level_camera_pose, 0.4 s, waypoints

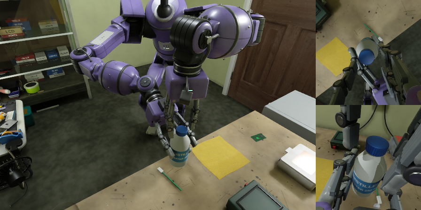R 70 442 387, 42 37 -83, -89 0 -46, 58. L 68 359 405, -1 100 0, -100 -1 -10, 52. Camera 549, 0 59 81, 100 -1 0
R518610347542537417411500454058 L517590351499600500400499490052

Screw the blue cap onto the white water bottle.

R518610347542537417411500454048 L517587351500600500400500491054
